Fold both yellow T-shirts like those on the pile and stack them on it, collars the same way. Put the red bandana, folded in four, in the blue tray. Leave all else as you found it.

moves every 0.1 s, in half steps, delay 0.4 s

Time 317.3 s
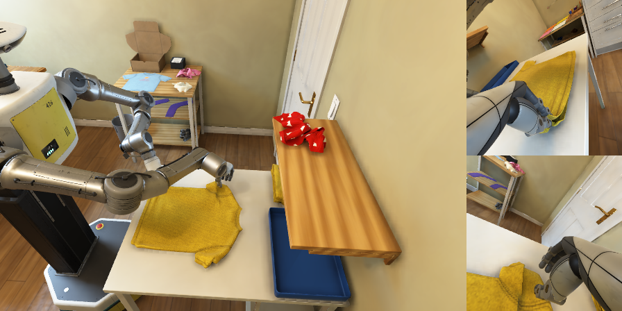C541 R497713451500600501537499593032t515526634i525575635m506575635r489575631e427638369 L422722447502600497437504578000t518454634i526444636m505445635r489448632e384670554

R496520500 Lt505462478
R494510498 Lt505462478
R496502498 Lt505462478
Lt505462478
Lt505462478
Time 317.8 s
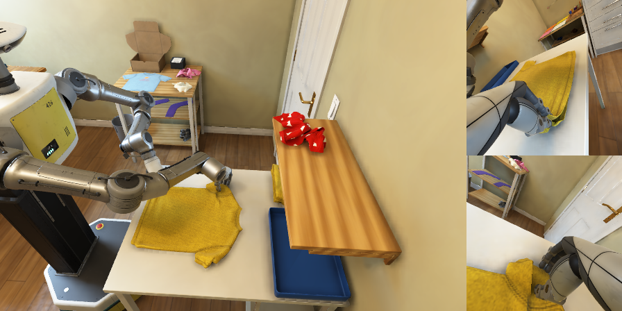C541 R496722453500600500535500594032t515526634i525575635m506575635r489575631e426643374 L422722447502600497437504578000t518454634i526444636m505445635r489448632e384670554

Lt505462478
Lt505462478
R496498498 Lt505462478
R496502498 Lt505462478
R496504498 Lt505462478
R496504498 Lt505462478
R496504498 Lt505462478
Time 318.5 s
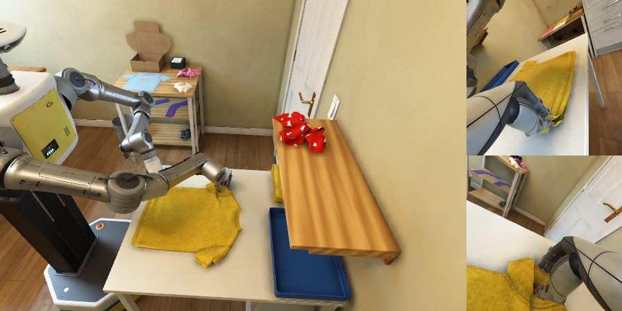C541 R496723453500600500535500594032t515526634i525575635m506575635r489575631e425645374 L422722447502600497437504578000t518454634i526444636m505445635r489448632e384670554

R498504498 Lt505462478
R498504498 Lt505462478
Rt500501500 Lt505462478
R496504496 Lt505462478
Ri500499500r500498500 Lt505462478
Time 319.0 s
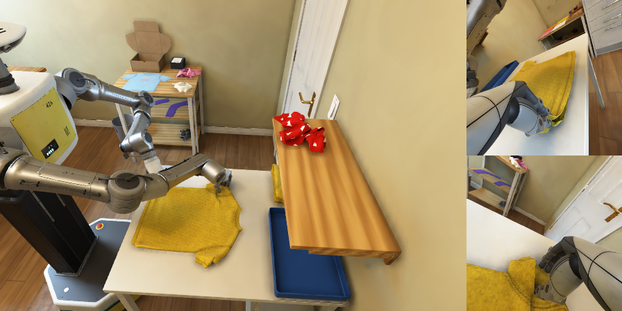C541 R496725453500600500535500594032t515526634i525575635m506574635r489575631e425645375 L422722447502600497437504578000t518454634i526444636m505445635r489448632e384670554

Rt500506499i500497499m500499499r500495500 Lt505462478
Rt501510498i499494499m500497499r500495500 Lt505462478
Rt500509498 Lt505462478
Rt500505499i500498500r500498500 Lt505462478
Rt499500501m500499501r500498500 Lt505462478
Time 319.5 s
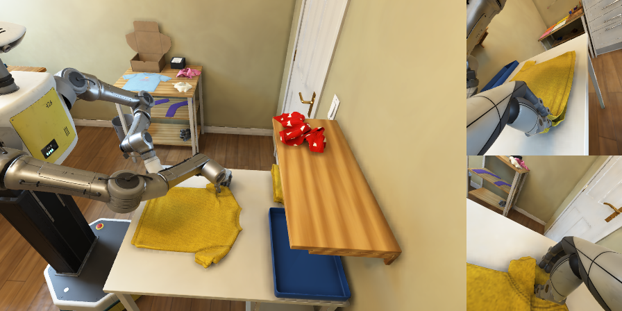C541 R496725453500600500535500594031t515527634i525574635m506574635r489574631e425645375 L422722447502600497437504578000t518454634i526444636m505445635r489448632e384670554

Rt499498501i500501500m500500501 Lt505462478
Rt499502500i500498500m500499501r500498500 Lt505462478
R496504496t501515496i499490498m500494499r500498500 Lt505462478
R494504494t503528488i498483494m500490497 Lt505462478
Rt503532485i498482493m500489496r500498500 Lt505462478
R496502494t502525488i498484494m500492498r500497500 Lt505462478
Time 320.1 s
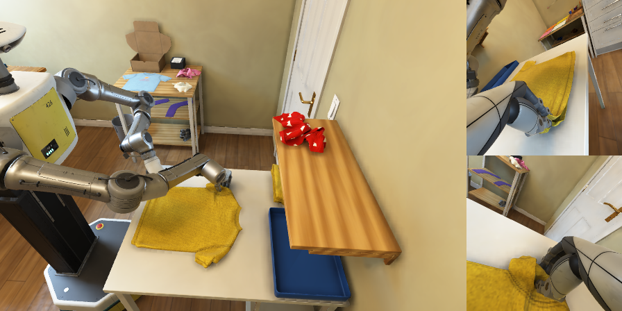C541 R496725453500600500535500594020t516534633i524570634m506571634r489568631e425646375 L422722447502600497437504578000t518454634i526444636m505445635r489448632e384670554

R496502494t502523489r500497500 Lt505462478
R494502492t502524488i498482493m499492498r500497500 Lt505462478
R494504492t502526487i499480492m499490497r500497500 Lt505462478
R496504492t502526487r500497500 Lt505462478
R494506492t503527487i498479492r500497500 Lt505462478
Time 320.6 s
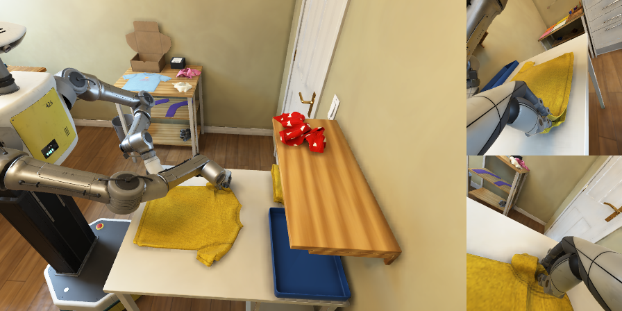C541 R496725453500600500535500594001t518546630i524563633m507564633r489565631e425646375 L422722447502600497437504578000t518454634i526444636m505445635r489448632e384670554

Rt503527486m500489496r500497500 Lt505462478
R494504494t503527486 Lt505462478
Rt503528485i495479491m500488496r500498500 Lt505462478
Rt503528485i495478491 Lt505462478
Rt503528485 Lt505462478
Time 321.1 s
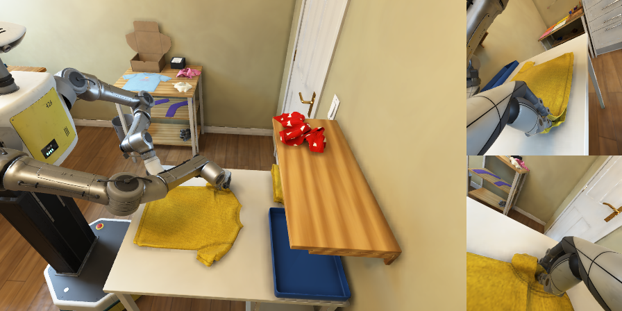C541 R495725452501600501535499594000t518547630i527562634m506563634r489560631e425646373 L422722447502600497437504578000t518454634i526444636m505445635r489448632e384670554

Rt503528485i501477490m499490496r500499500 Lt505462478
Rt503529485 Lt505462478
Rt503529484i503477490 Lt505462478
Rt503529484 Lt505462478
Rt503529485r500499500 Lt505462478
R494498496t503529484 L498494498t505462478
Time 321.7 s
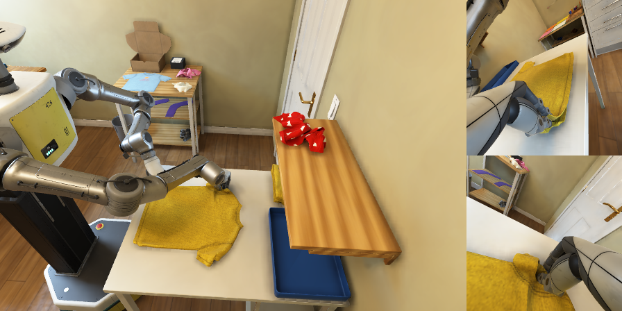C541 R495725451500600501535499594000t518547631i518563635m506559634r489557632e425646373 L422722447502600497437504578000t518454634i526444636m505445635r489448632e384670554

R494490494t503529484i501476489m500491495 L498492498t505462478
R496482492t503529484m500490495 L498488496500502500500t505462478
R496476492t503529484 L498488494t505462478
R494474490t503529484 L496486492502502500500t505462478
R495472488500498500500t503529484 L496484492502504500500t505462478
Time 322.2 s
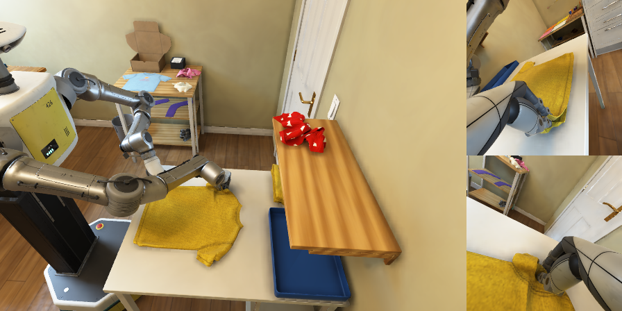C541 R495725451500600500535500594000t518547631i521563635m505559634r489556632e425646372 L422721447502600497437504578000t518454634i526444636m505445635r489448632e385670554

R497470484t503529484 L496482490500506500500t505462478
R497470482500496500500t503529484 L499484488500506500500t505462478
R495470478t503529484 L499484486502506500500t505462478
R495472474500496500500t503529484 L497486482502508500500t505462478
R495476470500496502500t503529484 L497488480502508500500t505462478
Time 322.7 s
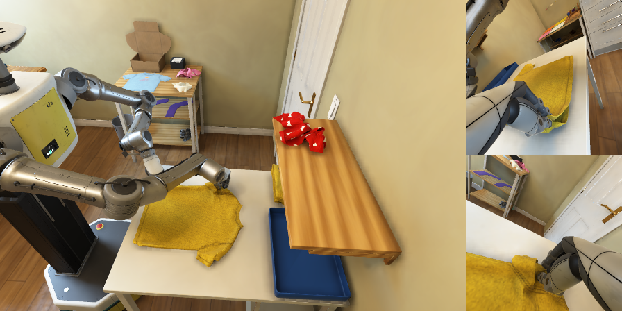C541 R495720449500600500535500594000t518548631i522563635m505559634r489556632e426643368 L421718446502600497439503579000t518454634i526444636m505445635r489448632e387669554

R495480470500496502500t503529484 L497488478500510500500t505462478
R496484466500496500500t503529484 L495490478500510502500t505462478
R494488464500494500500t503529484 L497494478502510502500t505462478
R496492462500494500500t503529484e499492480 L497498476502510500500t505462478
R496498466t503529484 L497500476502512500500t505462478
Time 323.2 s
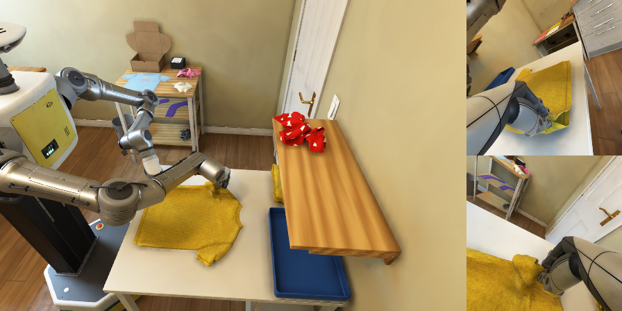C541 R494713443500600500532500595000t518548631i522563635m505559634r489556632e427639361 L421715443502600498444502583000t518454634i526444636m505445635r489448632e392667551

R496502466500496500500t503529484 L497504478500510500500t505462478
R493508468500496502500t503529484 L497506480500510500500t505462478
R497512470500496502500t503529484 L497508480500508500500t505462478
R497514474500496500500t503529484 L497510482502508500500t505462478
R495518478498496500500t503529484 L497514486502506500500t505462478
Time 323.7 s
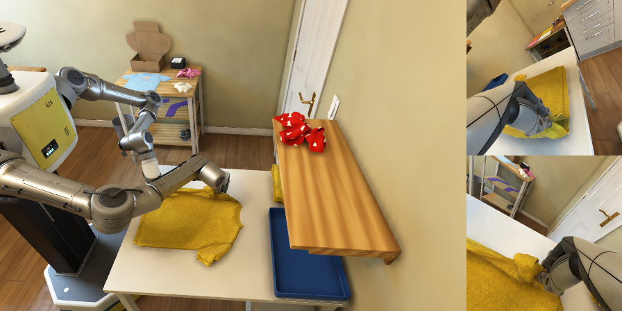C541 R494711434500600500527500596000t518548631i522563636m505559634r489556632e426637353 L421714436501600499453501588000t518454634i526444636m505445635r489448632e397666547

R495518482t503529484 L497512488500506500500t505462478
R497518486500498500500t503529484 L496512490500506500500t505462478
R497516488t503529484 L498512492t505462478
R496516490500498500500t503529484 L498512494500502500500t505462478
R496516492t503529484 L496510496500502500500t505462478
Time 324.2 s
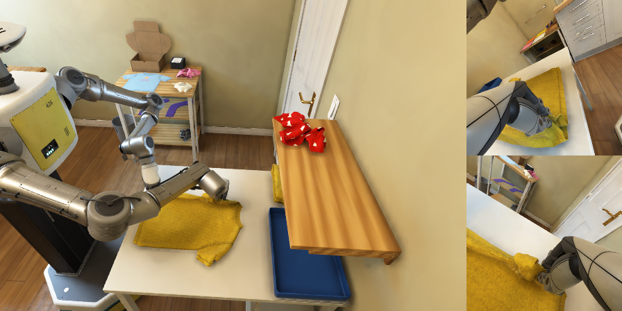C541 R493715427500600499524501597000t518548631i522563636m505559634r489556632e424639349 L421717432501600500459500591000t518454634i526444636m505445635r489448632e400666543

R496512496t503529484 L496508498t505462478
R498508498t503529484 L498506498t505462478
R498502498t503529484 Lt505462478
Rt503529484 Lt505462478
Rt503529484 Lt505462478
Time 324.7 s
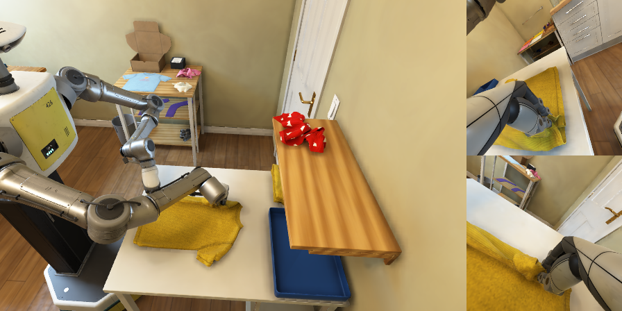C541 R493719424500600499523501597000t518548631i522563636m505559634r489556632e423642349 L420720430500600500462500592000t518454634i526444636m505445635r489448632e401668541

Rt503529484 Lt505462478
Rt503529484 Lt505462478
Rt503529484 Lt505462478
Rt503529484 Lt505462478
Rt503529484 L500498498t505462478
Rt503529484 Lt505462478
Rt503529484 Lt505462478
Rt503529484 Lt505462478
Rt503529484 Lt505462478
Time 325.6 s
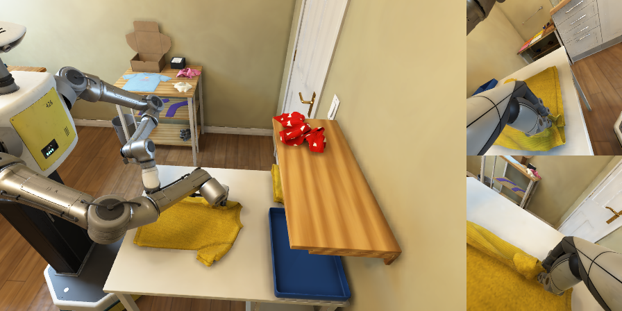C541 R493721424500600499523501597000t518548631i522563636m505559634r489556632e423643349 L420721430500600500462500592000t518454634i526444636m505445635r489448632e400668541

R496496498504500498500t503529484 L496498498502502502500t505462478
R496492496508500498500t503529484 L496496496504504502500t505462478
R496488492514500497500t503529484 L496494494508504502500t505462478
R497486488518500495500t503529484 L496492492510504502500t505462478
R497486486522500495500t503529484 L496492490512506505500t505462478
R495486488526498495500t503529484 L497492488512508505500t505462478
R495488486530498493500t503529484 L497494488514508505500t505462478
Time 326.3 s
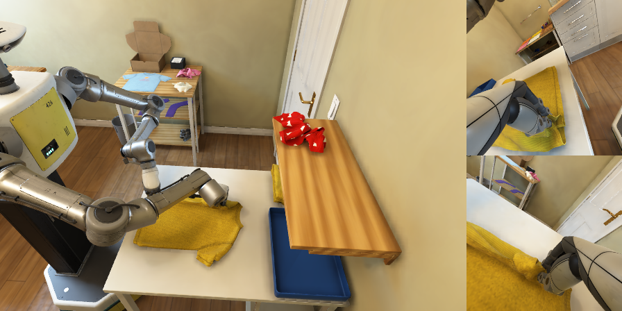C541 R493720424500600502523498597000t518548631i522563636m505559634r489556632e422644348 L420721430499600501463499593000t518454634i526444636m505445635r489448632e402667540

R495492484530500493500t503529484e475540477 L497496486514508507500t505462478
R497498484530500493500t503529484i499475489e475542487 L497496486514508507500t505462478
R497500484532500493500t503529484e472550497 L497498486516506505500t505462478
R497504486532500493500t503529484r500499500e472554505 L497502486516506503500t505462478
R495508486530500493500t503529484m500489495e473552511 L497504486516506505500t505462478e532480457
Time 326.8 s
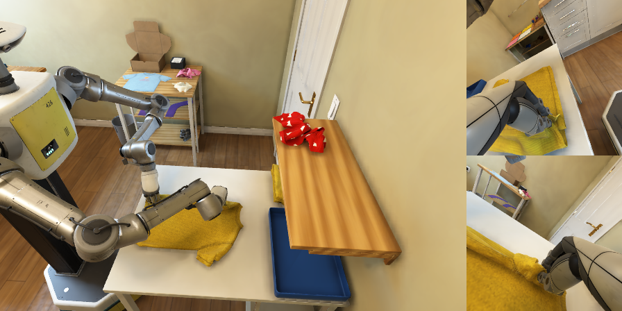C541 R493717422506596526521474594000t518548631i522564636m505559634r489556632e417650339 L420719428496599513469486594000t518454634i526444636m505445635r489448632e410663534

R495510488528500493500t503529484 L499504488514506505500t505462478e528482461
R496510490524500495500t503529484i492478490 L499502488512506503500t505462478e524484465
R496510492520500497500t503529484 L496504492510504502500t505462478
R496508496516500497500t503529484r500499500 L498504492508502502500t505462478
R498506498510500496500t503529484m500488495 Lt505462478
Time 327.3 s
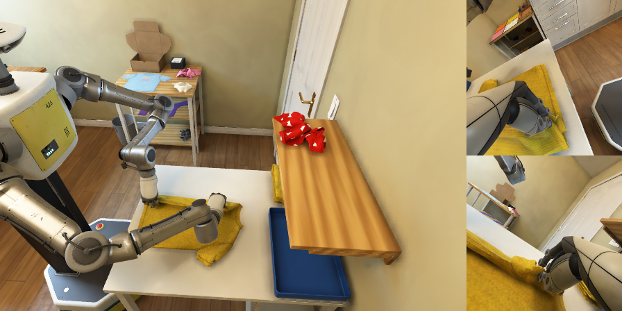C541 R493717419511587549519450584000t519549631i529561635m505559634r489555632e409662336 L419720425493596525475474593000t518454634i526444636m505445635r489448632e418659524

Rt503529484i489480491 L498500498502502500500t505462478
Rt503529484r500499500 Lt505462478
Rt503529484i490478490m501488494 Lt505462478
Rt503529483i494474488 Lt505462478
Rt503529483i494473488 Lt505462478
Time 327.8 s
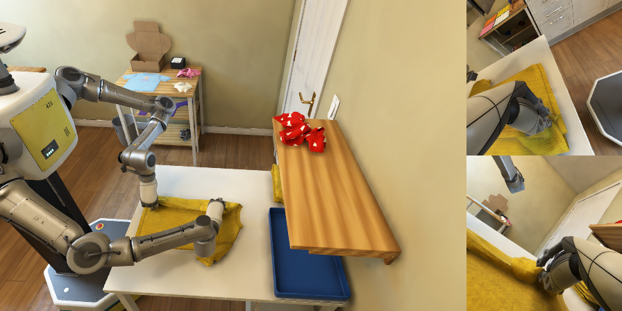C541 R493720417514576563517435575000t519549631i532559635m505559635r489554632e406670340 L419721423492594533478466591000t518454634i526444636m505445635r489448632e422656517

Rt503529483 Lt505462478
R498496502t503529483 Lt505462478
Rt503530483m499488494r500499500 Lt505462478
Rt503530483 Lt505462478
Rt503530483 Lt505462478
Rt503530483 Lt505462478
Rt503530483m501488494 Lt505462478
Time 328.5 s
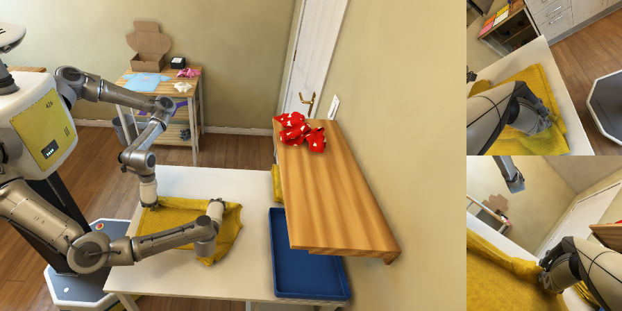C541 R493720418515576563517435574000t519550631i528562637m506558635r489553632e406670341 L419721423492594534479465591000t518454634i526444636m505445635r489448632e422656517

R496498504t503530483 Lt505462478
R496498506t503530483 Lt505462478
R498496510t503530483 Lt505462478
R497496512t503530483 Lt505462478
R497496512t503530483 Lt505462478
R497496512t503530483 Lt505462478
R498496510t503530483 Lt505462478
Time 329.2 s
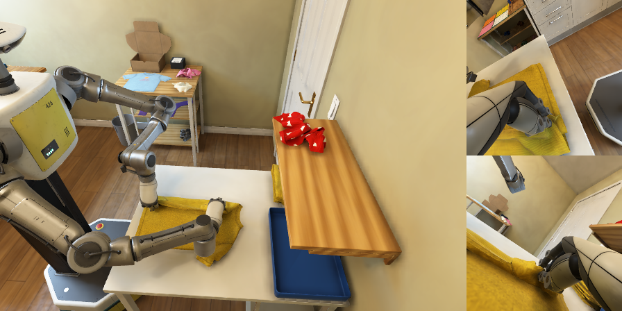C541 R493720418514576563517435575000t519550631i528562637m506558635r489552632e406670341 L419721423492594534479465591000t518454634i526444636m505445635r489448632e422656517

R498498508t503530483 Lt505462478
Rt503530483 Lt505462478
Rt503530483 Lt505462478
R496496500t503530483 Lt505462478
Rt503530483 Lt505462478
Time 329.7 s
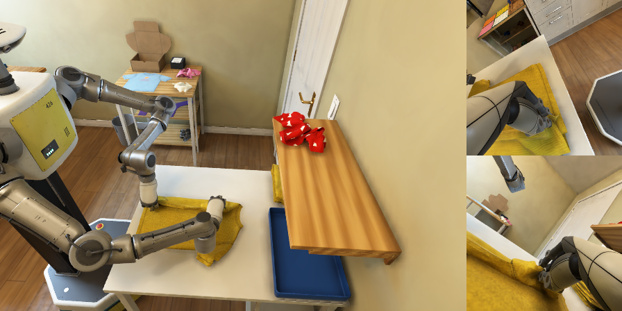C541 R493719421514576563517435575000t519550631i528563637m506558635r489552632e406670342 L419721423492594534479465591000t518454634i526444636m505445635r489448632e422656517

Rt503530483 Lt505462478
Rt503530483 Lt505462478
Rt503530483 Lt505462478
Rt503529484 Lt505463480
Rt501516491i495484492m500495496r500506501 Lt502477488i496513494m501504496r500493501
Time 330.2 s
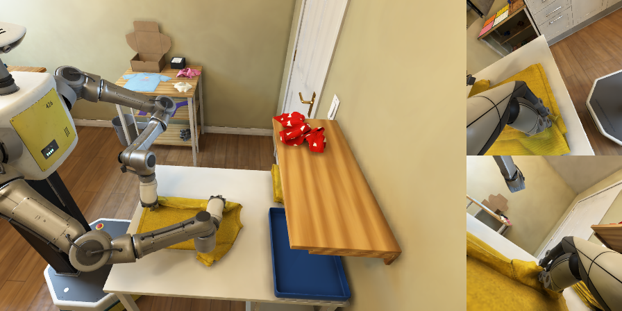C541 R493719421515576563517435575000t519550631i528563637m506558636r489552632e406670342 L419721423492594534479465591000t518454634i526444636m505445635r489448632e422656517

Rt498493500i497500497m501508499r500511500 L500500502t499502498i499495499m502489500r500485501
R498498498t496478503i499511499m501514500r500524502 L500500500t497518500i500485500m502485500r500481501
R498498496t496475503i498512499m501516500r500518500 L498498498t496522501i499482499m501484500r500488499
R498496494t497480502i499511500r500511499 L496496494t497519501i499484499m500488500r500491499
R498494492t499493500i499504500m500504500r500502498 L496496492t499507500i499494499m500494500r500494499
R496494490t500499500 L499496488
R497494486i500499500 L499496486t500499500r500498500
R497496484i500499500 L497496484
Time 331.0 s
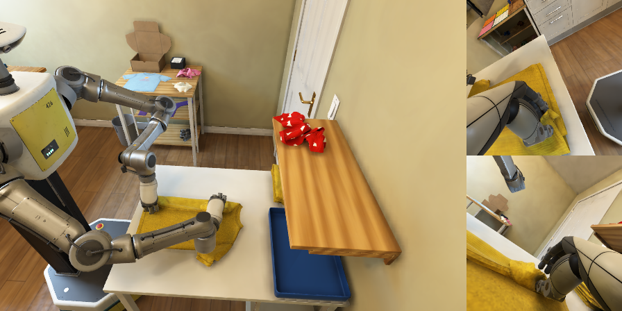C541 R493719421514576563517435575028t515529634i526573635m507573635r489575633e406670342 L419721422492594534479465591026t515471634i525428636m507429635r489430632e422656516

R497494482t500501500 L497496482
R497494480 L497496480
R497492476 L497494478
R495492474 L497492474
R495488474e503488486 L497488474
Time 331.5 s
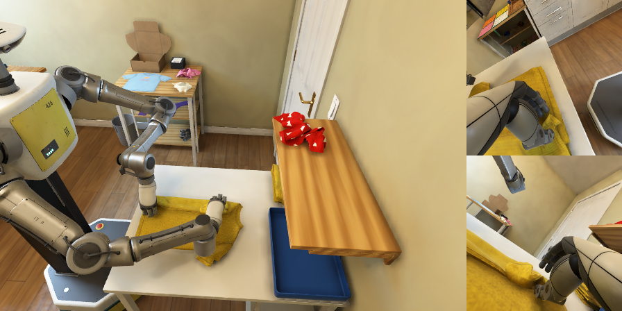C541 R493719418515576563517435575033t515526634i525575635m507575635r489575631e406670340 L419721419492594534479465591033t515474634i525425635m507425635r489425631e423657513

R497482474 L497482472
R497474474 L497478474
R497468474 L497470476
R497464478 L497464478
R497474488 L497474488
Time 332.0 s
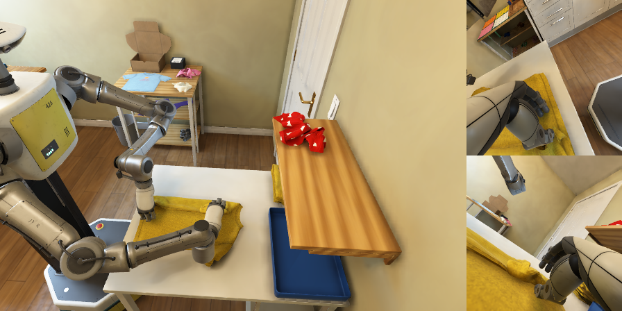C541 R492717410515576563517435575032t515527634i525575635m507575635r489575631e404669336 L419719412492594534479465591033t515474634i525425635m507425635r489425631e424657507

hold
hold
L500500502
hold
R496496500498500500500 L498498500
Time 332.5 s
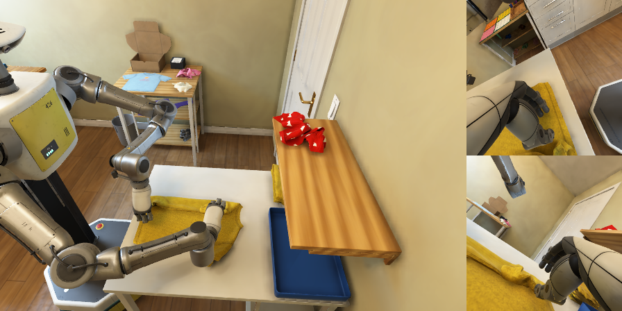C541 R492710405515576563517435575032t515527634i525575635m507575635r489575631e403666330 L418712407492594534479465591033t515474634i525425635m507425635r489425631e427654501

R496490494494498502500 L498492496496500498500
R497484484488498501500 L499486488494500498500
R495476474482496503500 L499482482490500498500
R493476468478496505500 L499480478488500497500
R494476460474494505500 L499480474486500495500
